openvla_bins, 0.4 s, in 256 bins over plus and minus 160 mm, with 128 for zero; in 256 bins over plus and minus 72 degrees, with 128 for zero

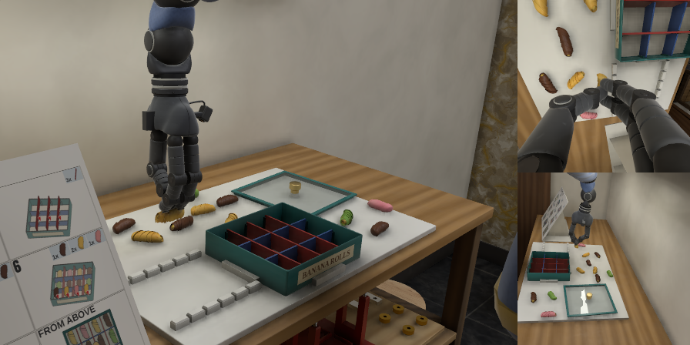R -149 45 1083, -1 98 20, 65 16 -75, 0, tips 0 -5 175, 15 3 178, -15 3 177. Base. Camera 533, 5 -94 -34

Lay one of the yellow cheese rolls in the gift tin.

163 130 129 120 185 147 0 128 128 128 128 128 128 128 128 128 128 128 128
